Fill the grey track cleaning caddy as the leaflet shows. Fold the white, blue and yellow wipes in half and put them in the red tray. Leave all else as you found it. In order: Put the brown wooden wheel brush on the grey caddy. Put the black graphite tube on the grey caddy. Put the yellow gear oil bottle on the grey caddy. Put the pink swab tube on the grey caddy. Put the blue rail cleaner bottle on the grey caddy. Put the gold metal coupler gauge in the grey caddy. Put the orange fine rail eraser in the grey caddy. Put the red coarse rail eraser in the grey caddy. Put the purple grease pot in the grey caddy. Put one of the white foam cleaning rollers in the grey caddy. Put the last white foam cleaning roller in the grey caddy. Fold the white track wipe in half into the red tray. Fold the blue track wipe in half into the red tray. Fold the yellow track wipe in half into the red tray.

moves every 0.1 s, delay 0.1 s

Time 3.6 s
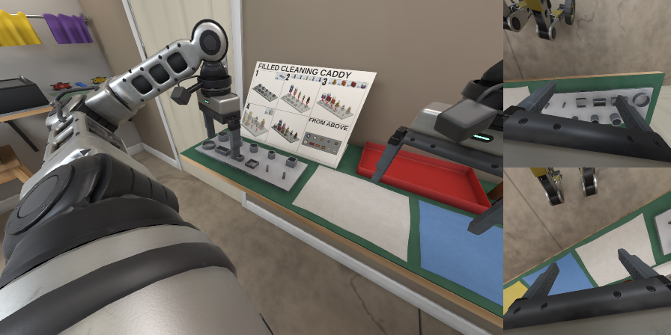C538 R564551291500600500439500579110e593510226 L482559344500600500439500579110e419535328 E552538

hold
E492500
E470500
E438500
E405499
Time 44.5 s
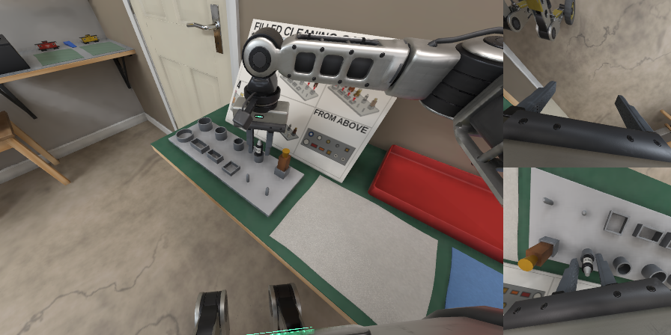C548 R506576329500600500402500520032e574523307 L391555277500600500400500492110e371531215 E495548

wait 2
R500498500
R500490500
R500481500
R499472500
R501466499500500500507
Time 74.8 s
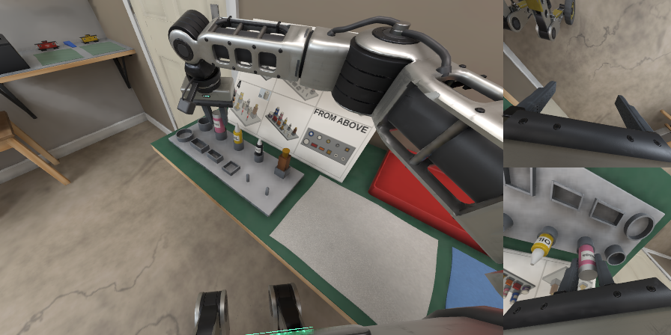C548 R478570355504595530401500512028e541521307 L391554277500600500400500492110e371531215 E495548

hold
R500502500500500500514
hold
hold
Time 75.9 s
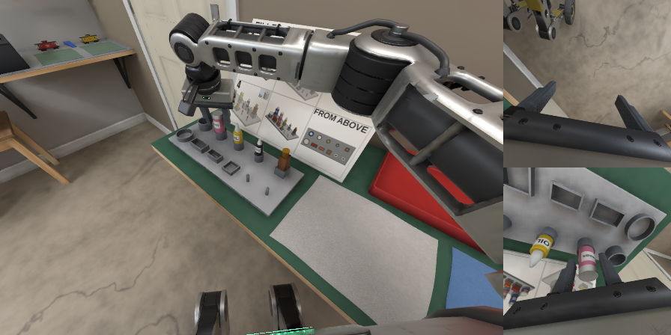C548 R478571355504595530401500512043e541521308 L391554277500600500400500492110e371531215 E495548

R500471500
R502468499500500500510
R509466494
R519469488500501500500
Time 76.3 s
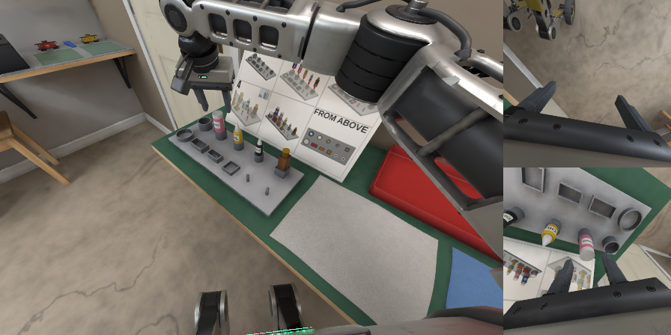C548 R478558354504595530401500512053e540516307 L391554277500600500400500492110e371531215 E495548

R531480480e538486502
R539493475500502500500
R543500472
R544500471500502500500
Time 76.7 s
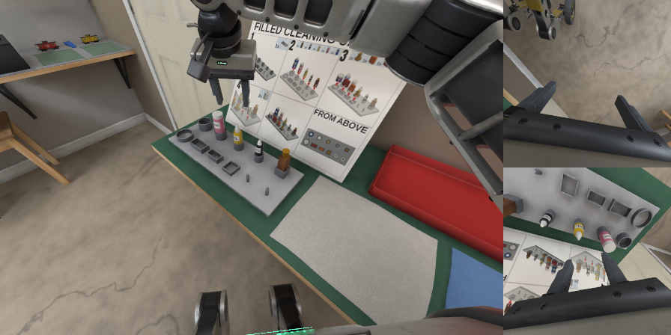C548 R492551346504595531401500514053e555511307 L391555277500600500400500492110e371531215 E495548

R544500471
R544500471499502499500
R544500472499502499500e544500487
R544500472499502500500e544501484
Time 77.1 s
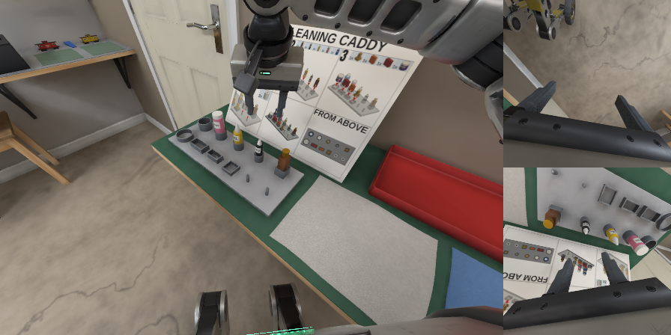C548 R511551333505595531401500516053e576512305 L391555277500600500400500492110e371531215 E495548

R545501473499502500500e543503481
R546501474499502500500e543504477
R546500476500502500500
R547500478500503499500
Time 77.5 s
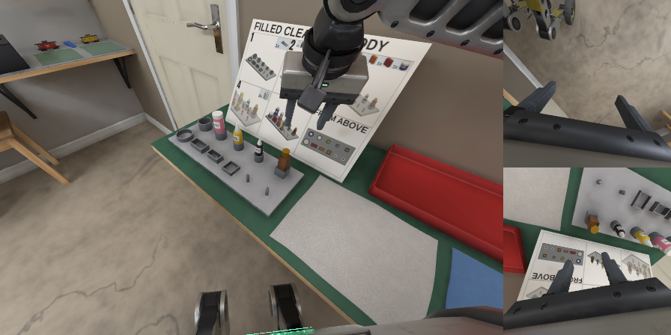C548 R530550322505595531402499518053e595513296 L391555277500600500400500492110e371531215 E495548

R548500480500505499500
R550500482500508499500
R551500484500510499500
R551500486500511499500
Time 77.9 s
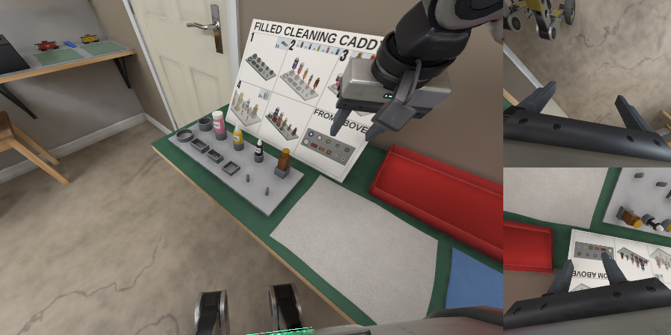C548 R551550313509595531404500527053e612516282 L391555277500600500400500492110e371531215 E495548

R551500488501511499500
R551500489501511499500
R551500490501511500500
R552500491500511499500
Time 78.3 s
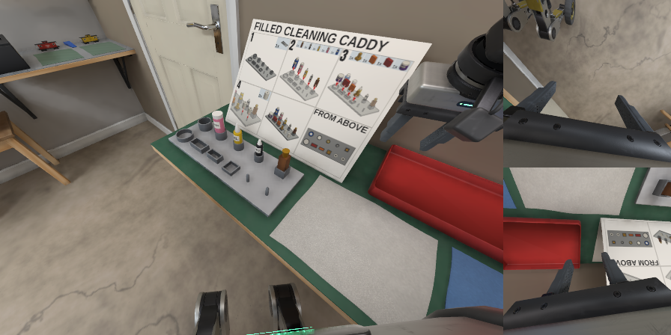C548 R573550308514594531409500542053e625522263 L391555277500600500400500492110e371531215 E495548

R552500489500511499500
R551500487501510499500
R550500483501510499500
R549500480501511499500e501515457 Le501500500
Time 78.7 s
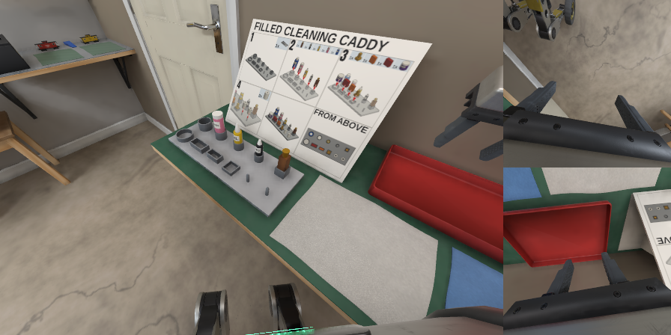C548 R595550303520594529417500556053e630528242 L391555277500600500400500492110e371531215 E495548

R546500477501513499500e498513459
R545500475501515498500e496504457
R544500471501517498500e492496455
R543500468501517498500e489491451
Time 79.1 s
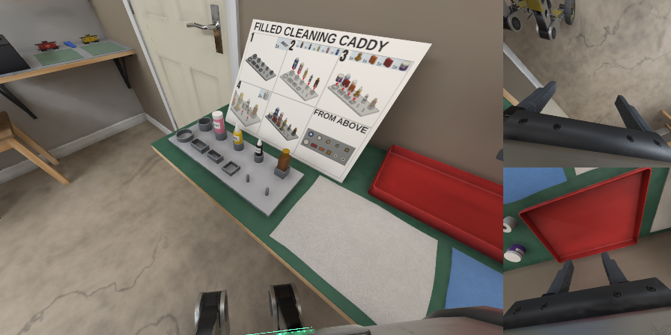C548 R615551293527593526430500571053e629532223 L391555277500600500400500492110e371531215 E495548

R541499466501517498500e484483451 Le500500501
R539499464500517498500e480477452
R537499462501517498500e477480457
R537500461501516498500
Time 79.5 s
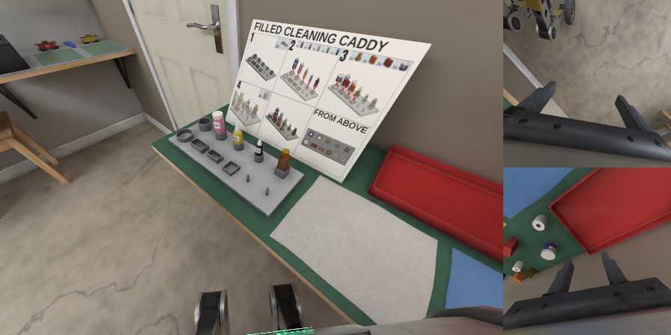C548 R633550277535592519450501587053e623526202 L391555277500600500400500492110e371531215 E495548

R536500462501516498500
R535500463501517498500
R533500463501517498500e486505482
R533500463500517498500e490509487
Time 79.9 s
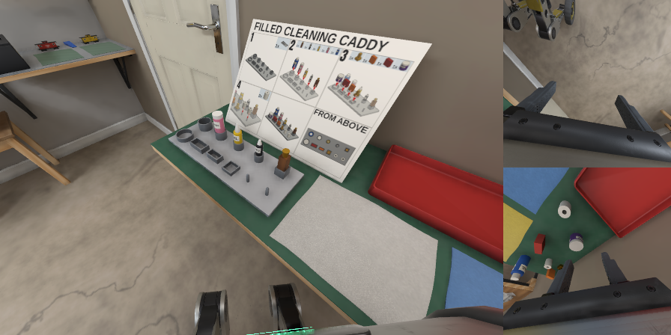C548 R648550261541591511473500596053e614523189 L391555277500600500400500492110e371531215 E495548

R532501464500517498500e491507489
R531502463500516498500
R531502462500512499500
R532502460500508499500
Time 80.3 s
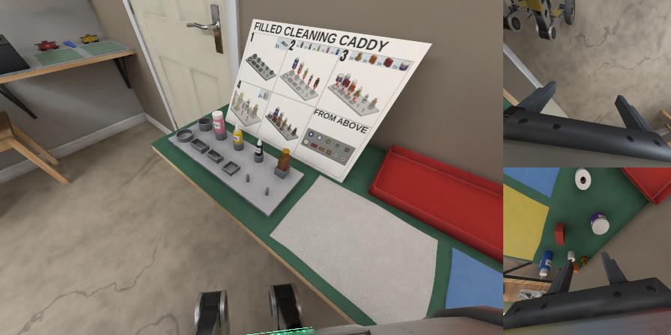C548 R662551245544590501497500600053e609526183 L391555277500600500400500492110e371531215 E495548

R532502459500507499500e490506490
R531503458500507499500e494513493
R530504458500508499500e498519498 Le501501500
R530505457499509498500e499520500
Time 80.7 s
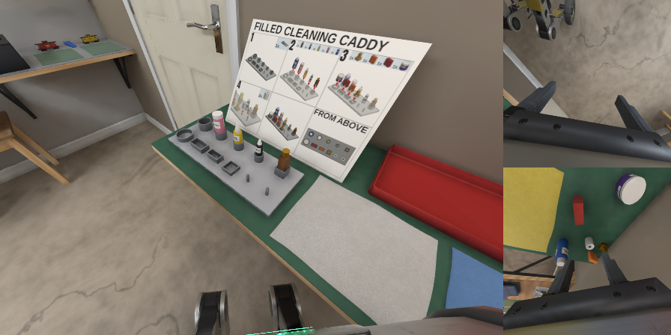C548 R675552227545589497507500600053e606529179 L391555277500600500400500492110e371531215 E495548

R529508458499509498500e500515501
R526513461500508499500e500512501
R517524474500505499500e499526503
R508533488e500539508
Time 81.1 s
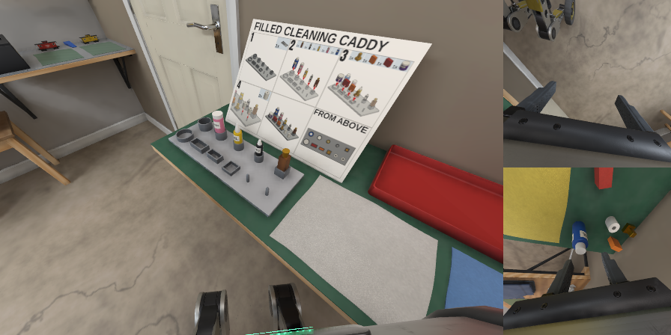C548 R687557210546589491519500598053e605536180 L391555277500600500400500492110e371531215 E495548

R503535498e499547513
R500530500e499543516
R500523501e500534516
R499517501e499525513
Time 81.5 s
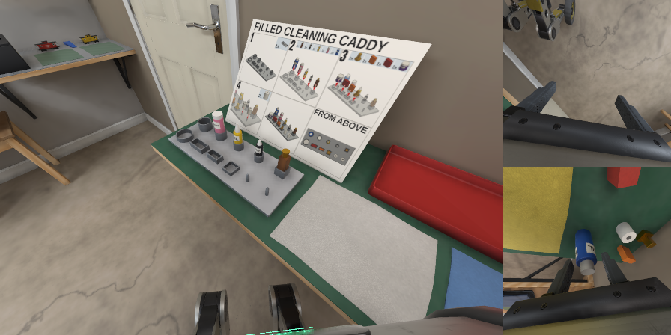C548 R688571208546588491520500598053e605554184 L391555277500600500400500492110e371531215 E495548

R500509501e500514508
hold
hold
hold
hold
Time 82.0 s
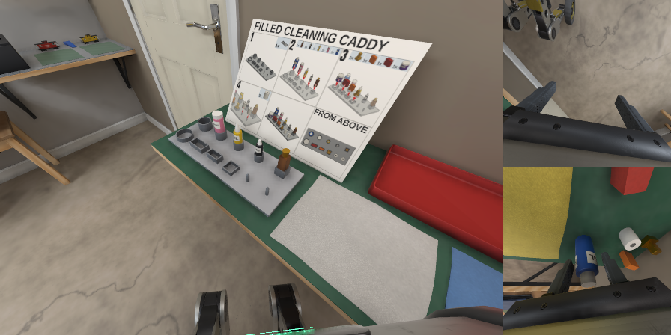C548 R688574209546588491520500598053e605560188 L391555277500600500400500492110e371531215 E495548

R500500500500501500495
hold
R500500500500500500495
hold
R500500500500500500495
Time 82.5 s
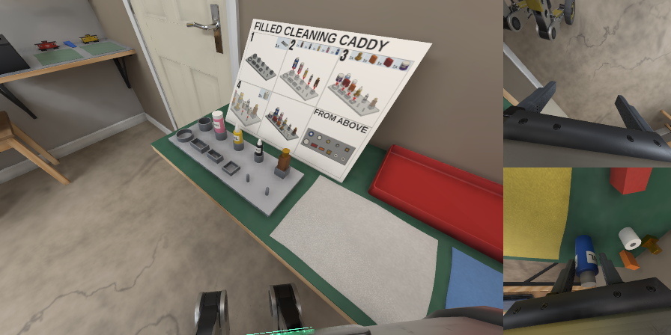C548 R688574209546588490521500598044e605560188 L391555277500600500400500492110e371531215 E495548

hold
R500500500500500500495
hold
R500500500500500500495
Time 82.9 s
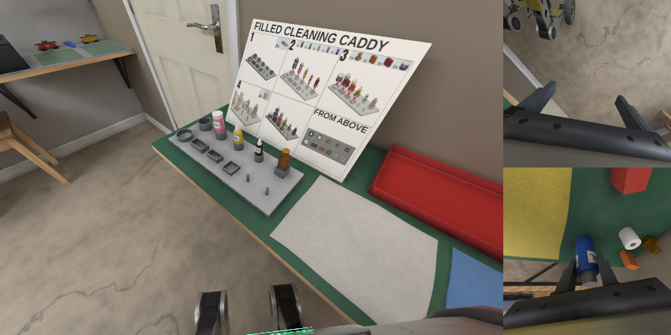C548 R688574209546588490521500598035e605560188 L391555277500600500400500492110e371531215 E495548

hold
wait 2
R500498500 L500498500
R500491500e500492501 L500491500e500491500
R500482500e500483501 L500483500e500482500
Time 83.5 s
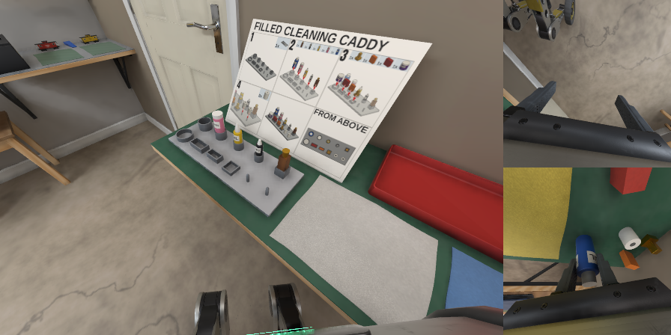C548 R688574209546588490521500598035e605560188 L391554277500600500400500492110e371532215 E495548

R500476500e500477500 L500477500e500477500
R499474500e501476500 L500474500e500477502
R500474500e501475500 L500474500e500477502
R500476500e501476500 L500477500e500477500
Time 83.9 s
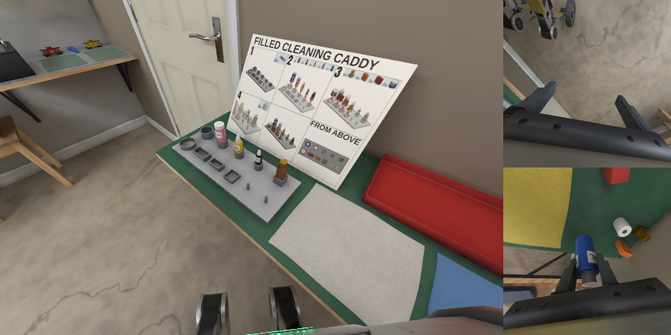C548 R688573208546588490521500598035e605561188 L391553277500600500400500492110e371533216 E495548

R500482500e499480500 L500482500e500479498
R500490500e498487500 L500490500e500485497
R500497500
hold
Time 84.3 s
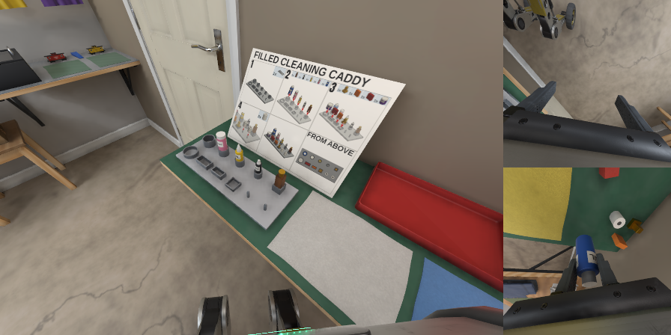C548 R688574208546588490521500598035e605561188 L391555277500600500400500492110e371532215 E495548

hold
hold
R500498501
R498492506
R495485512
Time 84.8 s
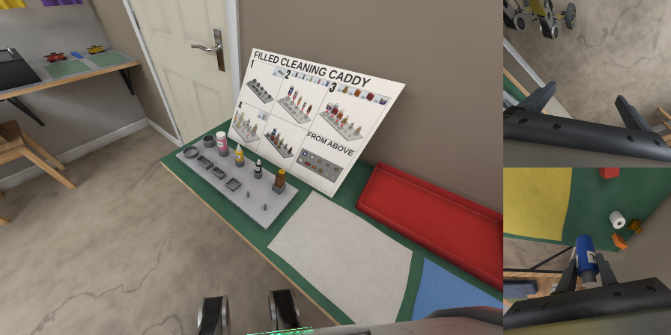C548 R688574209546588490521500598035e605561188 L391555277500600500400500492110e371531215 E495548

R491480518
R488480524500499500500
R483485532500495500500
R478490539500491500500
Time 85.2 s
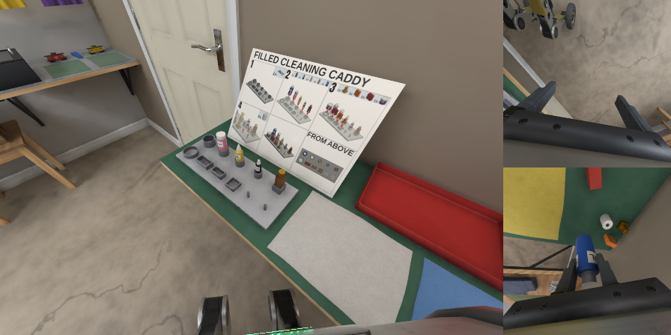C548 R684567216546588490520500598035e608558190 L391555277500600500400500492110e371531215 E495548

R475493543500490501500e504499504
R474494545500490501500e505487498
R473496546500490500500e505476492
R471496545500490500500e506471492
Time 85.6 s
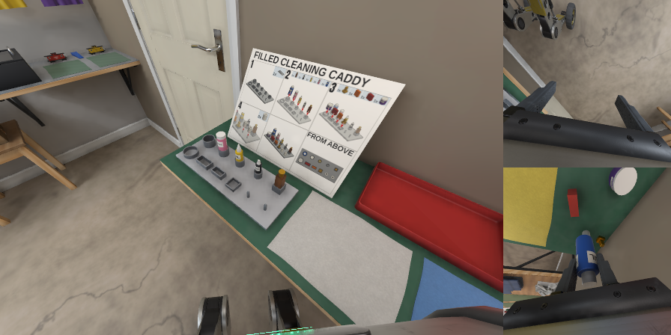C548 R674563234547588497507500600035e610556191 L391555277500600500400500492110e371531215 E495548

R470497544501491501500e508469496
R470498543501491501500e510467501
R471499540500488501500e509472502
R473498537500484500500
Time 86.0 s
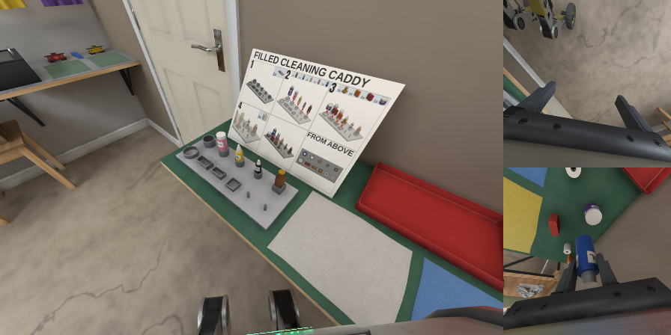C548 R661562253547588503493500600035e613543189 L391555277500600500400500492110e371531215 E495548

R474498534501483500500
R474499533501482500500
R472500534500482500500
R471500535500482500500
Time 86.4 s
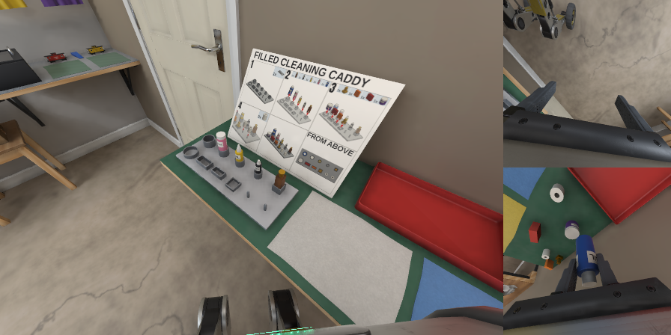C548 R650562268545588515469500595035e617539193 L391555277500600500400500492110e371531215 E495548

R469499536500482501500e513500522
R468499536500482501500
R467500536500482500500
R467500535500482500500
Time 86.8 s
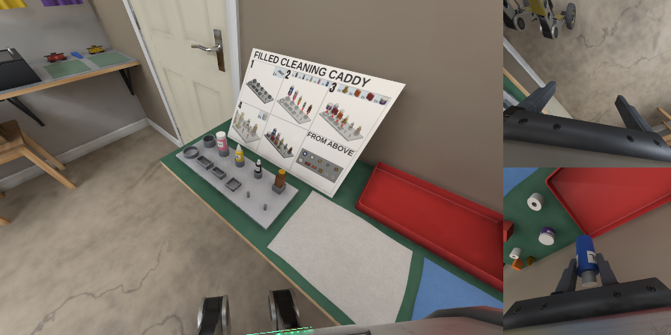C548 R637561283539589526445500583035e622538202 L391555277500600500400500492110e371531215 E495548

R465500532500482500500
R464500529501482500500
R463499526501482500500e507498526
R461499524500482501500
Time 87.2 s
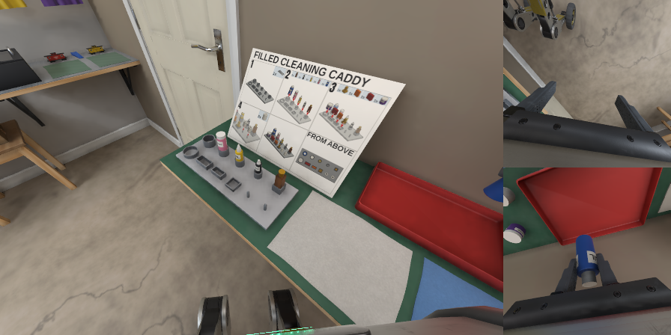C548 R622561297531588535425500566035e627534213 L391555277500600500400500492110e371531215 E495548

R461500521500482500500
R460501517500482500500
R459499514500482500500
R458499512500482501500
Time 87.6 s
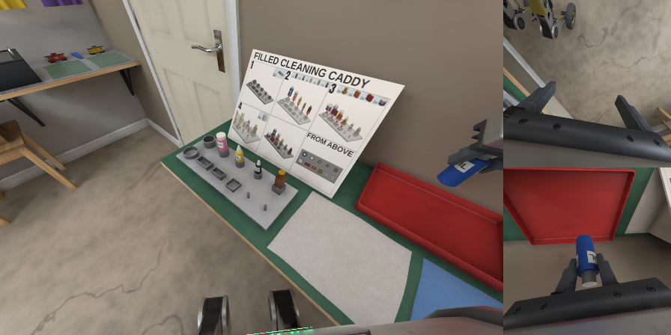C548 R605562306521588542410500543035e629533224 L391555277500600500400500492110e371532215 E495548

R457500510500482501500
R459500507500484500500
R474499504501490500500
hold
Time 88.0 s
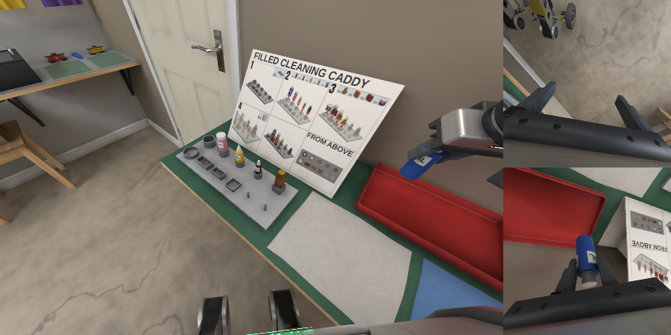C548 R587562311509588546402500519035e630530235 L391555277500600500400500492110e371532215 E495548

R500500500
hold
R497500500500499500500
R481499501500493500500
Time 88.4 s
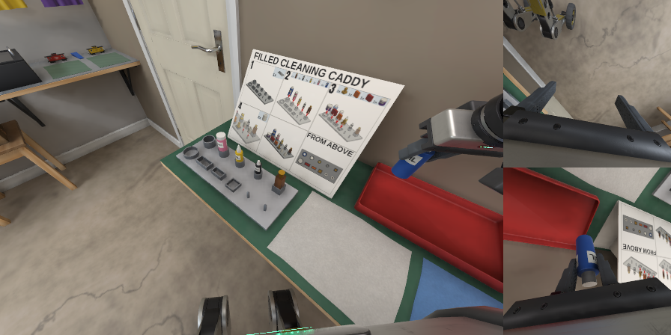C548 R585562311507588547401500516035e630530236 L391555277500600500400500492110e371532215 E495548

R463499503500486500500
R453500505500482500500
R449500506500482500500
R448500507500482500500
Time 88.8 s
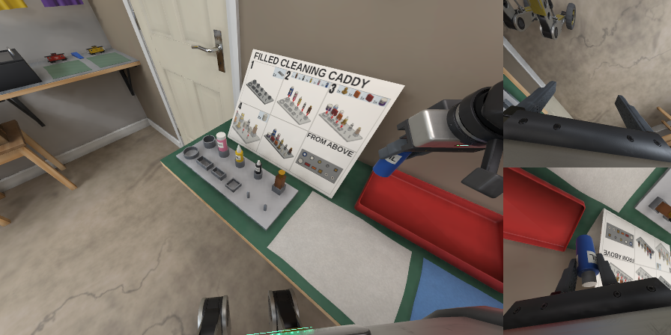C548 R571562312499588547400500499035e630528246 L391555277500600500400500492110e371532215 E495548

R449500509500482500500
R450500512500482500500e483490545
R451500514500483500500
R452499517500486501500
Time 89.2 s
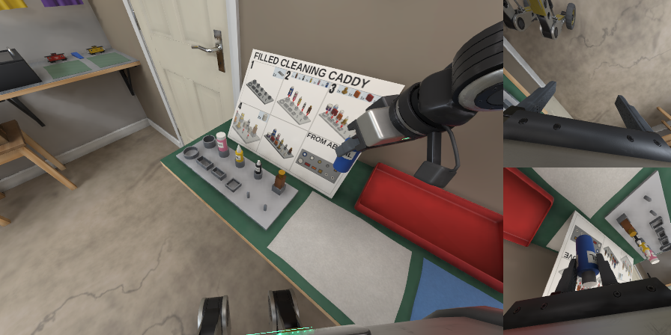C548 R549562316487588545404500472035e623524266 L391555277500600500400500492110e371532215 E495548

R452500519500490501500
R453500522500493500500
R453500524500495500500e462493539
R455500526501496501500e461493533
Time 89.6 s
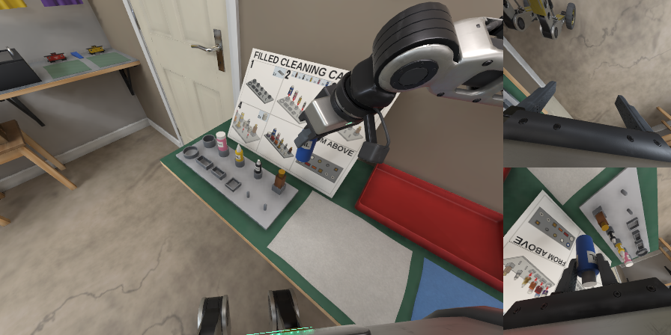C548 R529562324480589542410500457035e610521286 L391555277500600500400500492110e371531215 E495548

R456500528501496501500
R457500529500496500500
R457500530500496500500
R457500530501496500500
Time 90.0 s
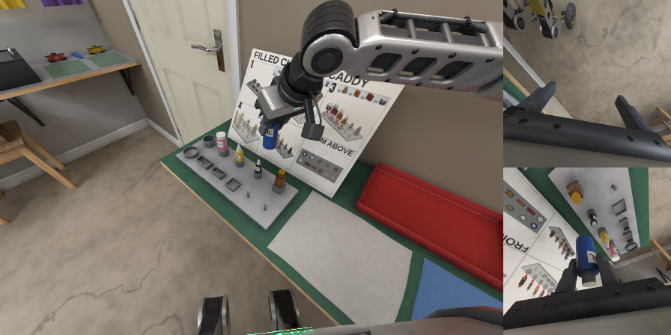C548 R509562336477589540413500451035e592519299 L391555277500600500400500492110e371531215 E495548

R457500530501497501500
R457499530501497501500
R457499530500496501500e455498510
R457500529500496500500
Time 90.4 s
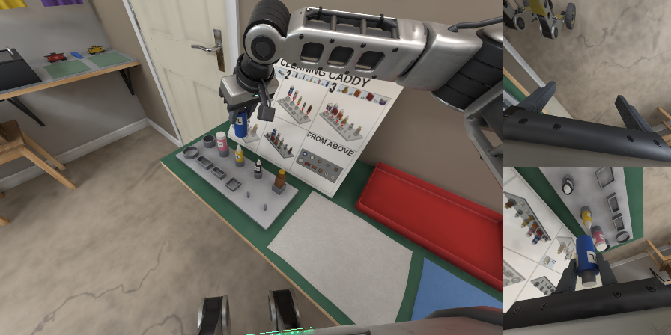C548 R490562349475588539415500447035e573520307 L391555277500600500400500492110e371531215 E495548

R457499530501496500500
R457500530501496500500
R460504529501496501500
R470516522
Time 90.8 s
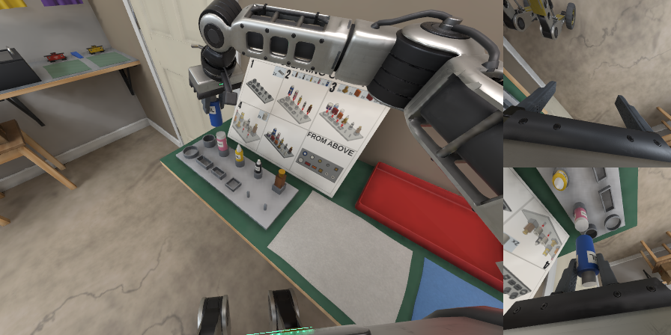C548 R472562361473589537419500441035e551520309 L391555277500600500400500492110e371531215 E495548

R483527514
R494532507
R499530503
R501524501500500500500
